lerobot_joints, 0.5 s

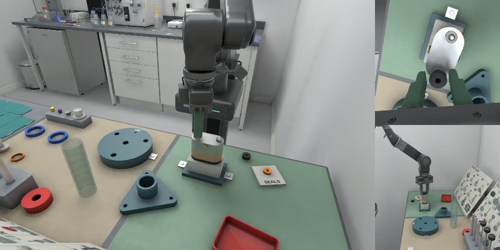R joints -18 34 93 1 53 -96, 512 78 986, 0 1 -100, 92 40 0, 32. Torso joints 500. Base. Camera 940 200 1279, -80 -27 -54, -34 94 2
{"j1.pos": -17.8, "j2.pos": 33.5, "j3.pos": 93.2, "j4.pos": 0.5, "j5.pos": 53.4, "j6.pos": -96.0, "grip.pos": 29, "t1.pos": 499.6, "forward.pos": 0.0, "left.pos": 0.0, "turn_left.pos": 0.0}

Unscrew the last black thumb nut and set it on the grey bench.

{"j1.pos": -18.0, "j2.pos": 33.5, "j3.pos": 93.3, "j4.pos": -0.1, "j5.pos": 53.1, "j6.pos": -31.4, "grip.pos": 29, "t1.pos": 499.6, "forward.pos": 0.0, "left.pos": 0.0, "turn_left.pos": 0.0}
